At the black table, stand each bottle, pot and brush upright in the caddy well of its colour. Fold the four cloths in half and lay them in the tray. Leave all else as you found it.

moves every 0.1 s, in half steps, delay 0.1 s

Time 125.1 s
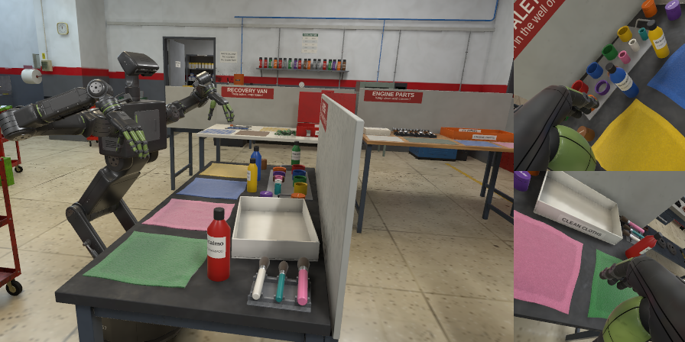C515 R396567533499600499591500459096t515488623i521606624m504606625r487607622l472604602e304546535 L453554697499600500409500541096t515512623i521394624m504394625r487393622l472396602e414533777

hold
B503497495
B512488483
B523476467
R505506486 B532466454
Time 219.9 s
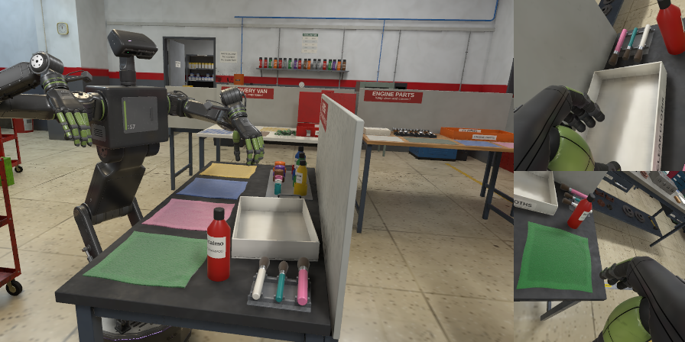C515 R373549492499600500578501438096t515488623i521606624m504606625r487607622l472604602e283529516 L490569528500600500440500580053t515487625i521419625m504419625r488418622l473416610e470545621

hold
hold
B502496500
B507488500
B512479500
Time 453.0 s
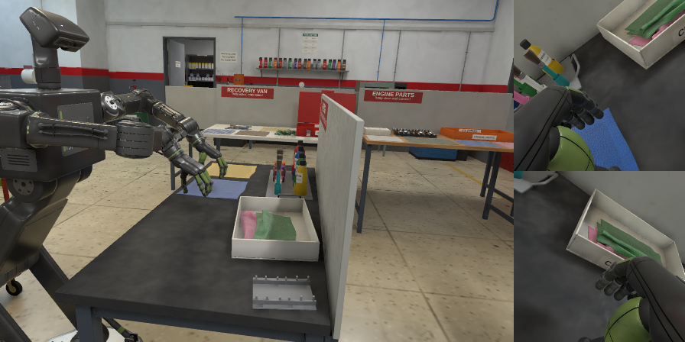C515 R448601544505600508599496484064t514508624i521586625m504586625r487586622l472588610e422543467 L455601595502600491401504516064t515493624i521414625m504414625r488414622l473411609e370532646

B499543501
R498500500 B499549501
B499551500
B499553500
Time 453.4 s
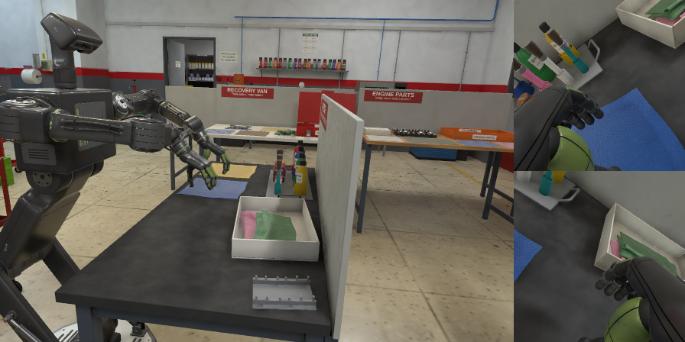C515 R450601565505600508599496485064t514508624i521586625m504586625r487586622l472588610e424543485 L457601616502600491401504515064t515493624i521414625m504414625r488414622l473411609e372532663

B498552501
B498550501
B499546501
B499540500
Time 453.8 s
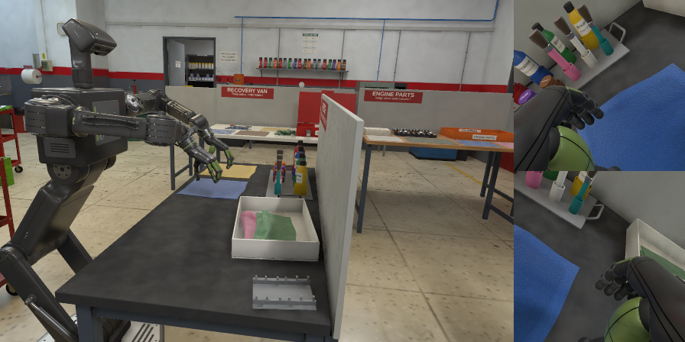C515 R452601587505600508599496485064t514508624i521586625m504586625r487586622l472588610e426543507 L459601638502600491401504515064t515493624i521414625m504414625r488414622l473411609e374532686

B499533500
B499524500
R497496495 B500514501
B500506500
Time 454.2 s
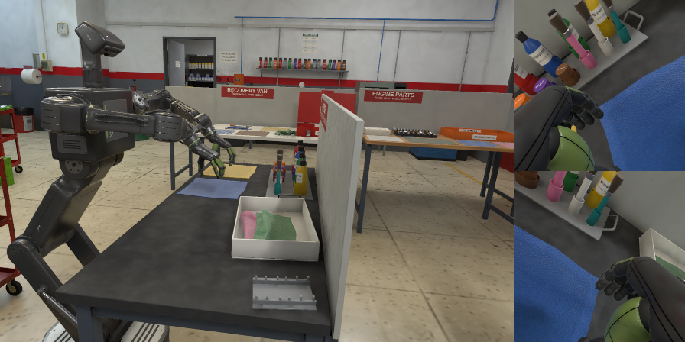C515 R453601600505600507599496485064t514508624i521586625m504586625r487586622l472588610e428543522 L461601651502600490401504515064t515493624i521414625m504414625r488414622l473411609e376532701

hold
hold
hold
hold
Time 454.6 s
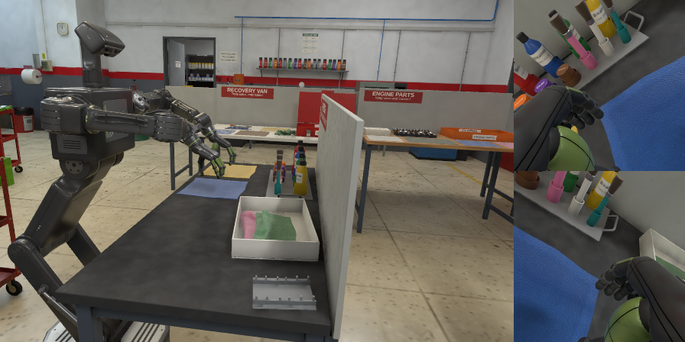C515 R454601600505600508599496485064t514508624i521586625m504586625r487586622l472588610e428543523 L461601650502600491401504515064t515493624i521414625m504414625r488414622l473411609e376532702

hold
hold
hold
hold
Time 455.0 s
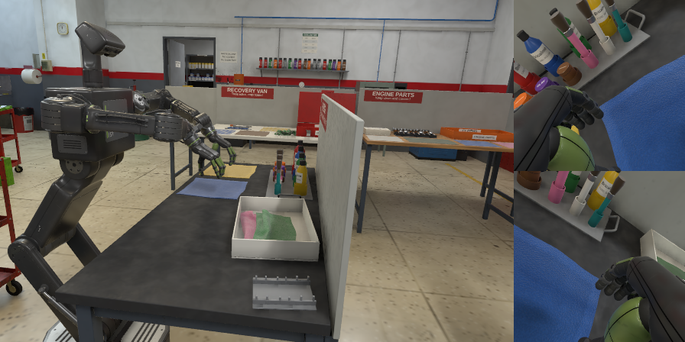C515 R453601601505600508599496485064t514508624i521586625m504586625r487586622l472588610e428543524 L461601651502600491401504515064t515493624i521414625m504414625r488414622l473411609e376532702

hold
R498508499 L498508499
R497520497e497528503 L498520499
R497534497e494546500 L497532497
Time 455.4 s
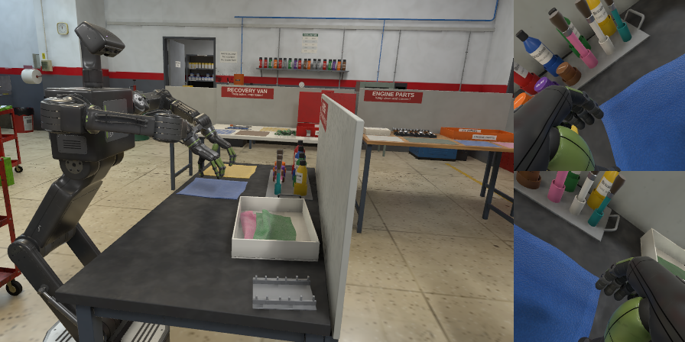C515 R453603601505600508599496485064t514508624i521586625m504586625r487586622l472588610e428543524 L461603651502600491401504515064t515493624i521414625m504414625r488414622l473411609e376532702

R497542495e491556496 L499540494
R497546495e487562497 L499544494
R495546495500500502500e485560498 L497544495500500502500
R495540495e485550500 L497538497
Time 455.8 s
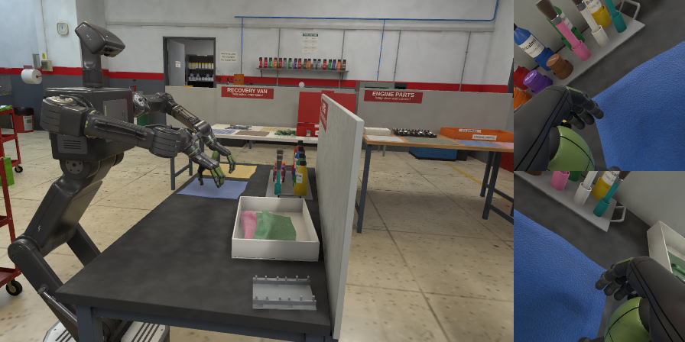C515 R453613600504600508599497485064t514508624i521586625m504586625r487586622l472588610e425558522 L461613650501600491401503515064t515493624i521414625m504414625r488414622l473411609e379537702

R497532495e488536501 L498532499
R497524497e490526501 L498522499
R497516497e492522502 L497516497
R497508497502502500500
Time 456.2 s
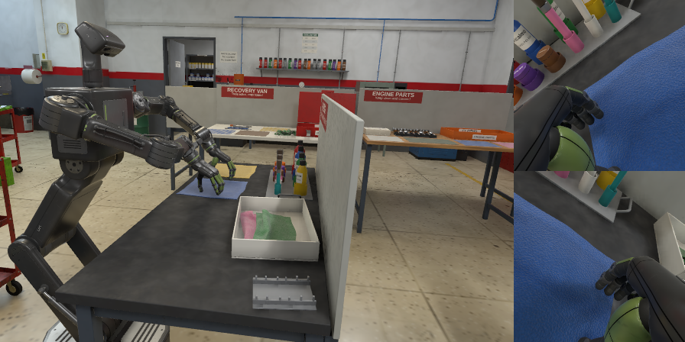C515 R453619599504600508599497485064t514508624i521586625m504586625r487586622l472588610e423563522 L461619650501600491401503515064t515493624i521414625m504414625r488414622l473411609e380540701

hold
hold
hold
R498502499 L498504499
R498508499 L498508499
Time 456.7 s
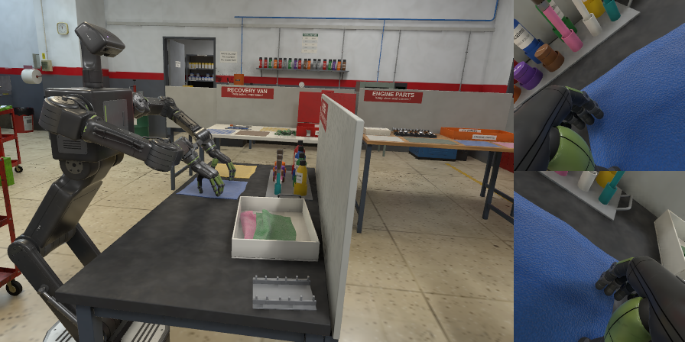C515 R452620599504600508599497484064t514508624i521586625m504586625r487586622l472588610e423565522 L461619650501600491401503515064t515493624i521414625m504414625r488414622l473411609e380541701

L498506499
hold
Rt501500500
Rm500500501
R498502499t501499501
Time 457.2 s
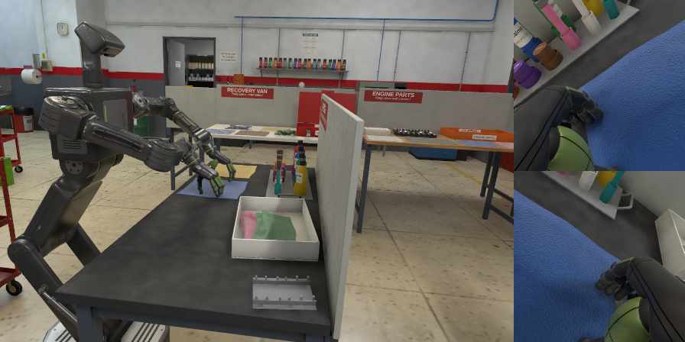C515 R452621599504600509599497484064t514508624i521586625m504586625r487586622l472588610e423565522 L460621650501600491401502515064t515493624i521414625m504414625r488414622l473411609e380541701

L500502498
R498504499 L500504498
hold
Rt501499500 L498504499t501500500
Lm501500500
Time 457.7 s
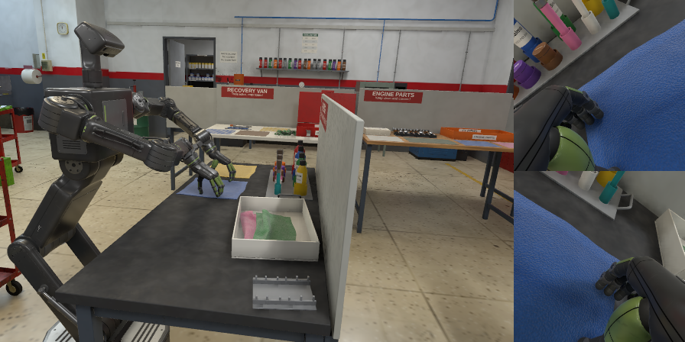C515 R452621599504600509599497484064t515507625i521586625m504586625r487586622l472588610e423565522 L461621650501600491401502515064t515493624i521414625m504414625r488414622l473411609e381542701

hold
Rt502499500
hold
L498506499t501499501m500500501
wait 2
Rm500501500 L498506499
Rt501500499 Lt501499500
Rt500499500i500499501m500500499r500497500l500497500 Lt501497500i500502501m500502500r500502500l500502500
Rt500506500i500495501m500498500r500493500l500493500 Lt500495500i500505501r500507500l500507500
Rt500513500i500491500m500495500 Lt501486499i500509500m500505499l500507500
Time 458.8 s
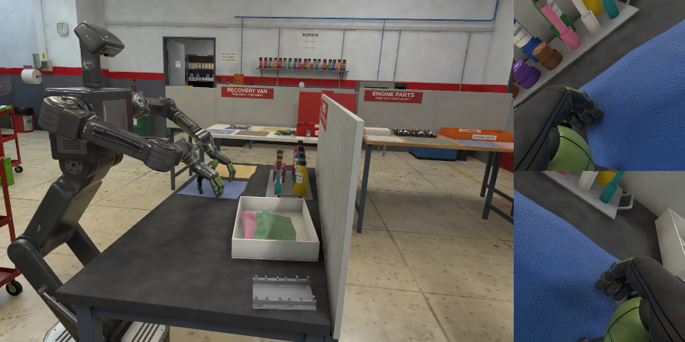C515 R452621599504600509599497484064t515507624i521586625m504586625r487585622l472586610e423565522 L461621650501600491401502516063t515493625i521415626m504414626r488415622l473413610e381542701

Rt501522498i500488499m500493500 Lt501476497i499513498m500507498
R500506498t502529495i499485498m500490499r500496500l500497499 Lt502469494i499516497m500510498r500504500l500504500
Rt501522495i499487498m500490499r500493500l500494500 Lt501478496i500513498m500511499r500508500l500507500
Rt500511498m500491500r500492500l500493500 Lt500491498i500508499r500509500l499507500
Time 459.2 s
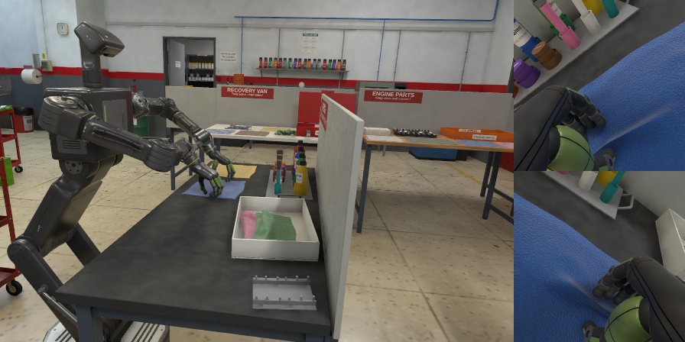C515 R453621599504600509599497484028t517531622i521571624m504578624r488578622l472580609e423565522 L461622650501600491401502515026t516468621i520431624m504423624r488422622l473420610e381542701

Rt499497501i500499500m500496501r500496500l500496500 Lt499503502i500500501m500504501r500505500l500504500
Rt499487503i501506501m500500501r500501500l501500500 Lt499513503i500493501m500499501r500499500l500499500
R496502499500500500500t499482504i501509502m500503502r500503500l500503500 L496502499500500500500t499517504i500490502m499497502r500496500l500497500
Rr500503500 Lt499516503i500492502m499496502
